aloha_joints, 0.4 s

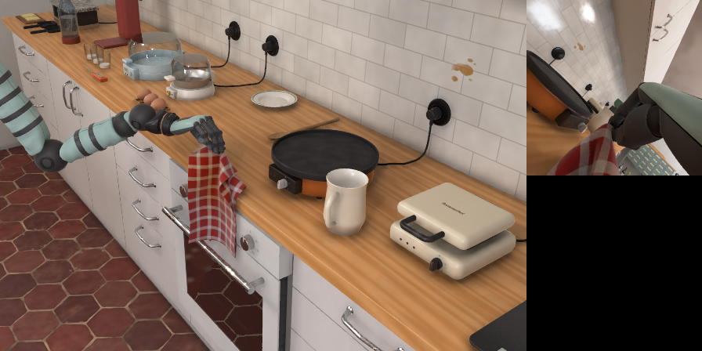R joints -56 20 102 29 -34 -25, 475 481 1021, 69 31 -65, 48 47 74, 0, tips 12 42 124, 21 50 126, 5 52 128, -11 47 122, -28 49 109. Torso joints 231. Camera 1735 -268 1720, -72 51 -47, 58 82 1
[-0.973, 0.356, 1.785, 0.502, -0.589, -0.444, 0.00, 0.012, 0.042, 0.124, 0.021, 0.050, 0.126, 0.005, 0.052, 0.128, -0.011, 0.047, 0.122, -0.028, 0.049, 0.109, 0.231]

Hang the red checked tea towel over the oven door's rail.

[-0.940, 0.277, 1.751, 0.434, -0.495, -0.366, 0.00, 0.022, 0.085, 0.099, 0.019, 0.025, 0.113, 0.005, 0.034, 0.118, -0.010, 0.047, 0.122, -0.028, 0.049, 0.109, 0.231]
